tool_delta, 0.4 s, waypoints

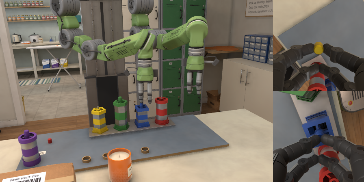R 29 337 950, -1 100 0, 6 0 100, 0, tips 18 -4 145, 18 11 146, -18 5 146, -18 -7 146. L 233 294 929, 0 100 0, -31 0 -95, 9, tips 19 12 146, 18 -13 146, -18 -4 146, -18 7 146. Base. Camera 1335, -1 30 96, 100 3 0

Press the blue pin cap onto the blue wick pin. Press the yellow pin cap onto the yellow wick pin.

R501501500499499500500t500505499i500488497m500493496r500507496 L501501500500500500491t500491496i500513494m500514493r500486493 B500500500
